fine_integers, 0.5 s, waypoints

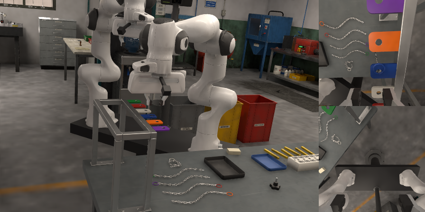R 405 67 472, 0 0 -100, 0 -100 0, 80. L 687 350 330, 0 0 -100, 72 -70 0, 32. Camera 1718 864 667, -86 -42 -29, -46 88 9
40494,6654,47206,-31415,-15,3,8000,68723,35007,32971,-28911,-12255,-8,3162

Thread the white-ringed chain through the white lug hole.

40484,6656,47210,-31414,-16,-4,8000,56894,34236,31410,-28908,-12262,20,3162
